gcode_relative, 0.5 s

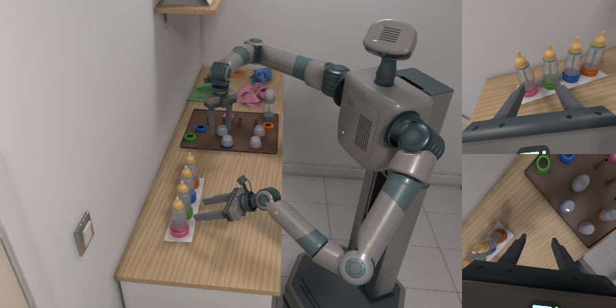R 507 -399 186, 1 0 -100, -98 -20 -1, 68. L 703 -38 96, 71 -55 -43, -61 -79 0, 76. Base. Camera 1009 1047 1111, -29 -77 -57, -94 35 1

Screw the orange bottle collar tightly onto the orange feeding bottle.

T1 G91 G1 X-117.0 Y-75.2 Z-24.0 A0.0 B0.0 C-5.2 S67.7
T2 G91 G1 X-45.9 Y-101.5 Z-19.5
